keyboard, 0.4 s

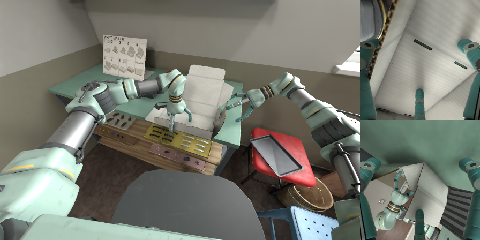R 271 419 480, -77 63 3, 6 11 -99, 134, tips 0 -75 147, 65 37 147, -65 37 147. L -18 479 449, 1 100 2, -63 -1 78, 130, tips 0 73 147, 64 -37 147, -62 -37 146. Base. Head 7 46. Camera 494, 0 72 69, 100 0 0

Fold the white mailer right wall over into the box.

R> a33 r7 s42 i4 q1 L> d2 w6 x17 index 0 1 -1 middle 0 1 0
